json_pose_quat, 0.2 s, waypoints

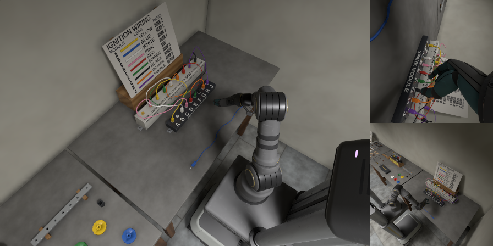R 400 -279 971, 65 -38 -66, 57 81 9, 16, tips 12 19 104, 13 60 106, 6 36 62. Base. Camera 136 379 1873, 31 -43 -85, -81 -59 1
{"arm": {"position": [0.400, -0.279, 0.971], "rotation": [0.402, 0.293, 0.864, -0.082], "gripper": 0.016, "thumb": [0.012, 0.019, 0.104], "index": [0.013, 0.060, 0.106], "middle": [0.006, 0.036, 0.062]}, "base": [0.000, 0.000, 0.000]}

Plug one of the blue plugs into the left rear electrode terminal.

{"arm": {"position": [0.368, -0.322, 0.958], "rotation": [0.346, 0.439, 0.818, -0.132], "index": [0.013, 0.059, 0.106], "middle": [0.005, 0.036, 0.062]}}
